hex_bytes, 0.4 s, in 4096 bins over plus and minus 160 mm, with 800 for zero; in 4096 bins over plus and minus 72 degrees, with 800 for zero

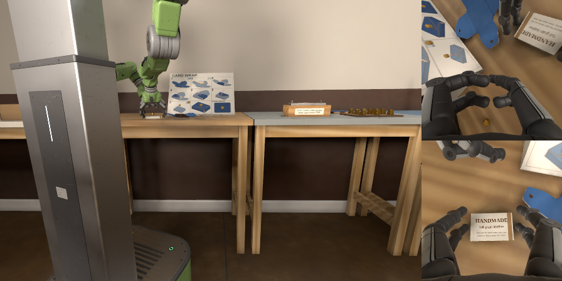R -316 85 1116, -12 82 56, 98 0 21, 87, tips 18 -51 147, 18 52 146, -18 53 146, -18 -53 146. L -325 50 1226, 56 83 3, -63 45 -62, 0, tips 0 0 147, 18 -11 109, -18 -11 108, -18 11 108. Base. Camera 909, 0 21 98, 100 1 0

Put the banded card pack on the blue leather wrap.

8008008008008008006898007D58018007E380280080F7FF8007FB7FE800800800800800800FFF800800800800800800800800800800800800800800800
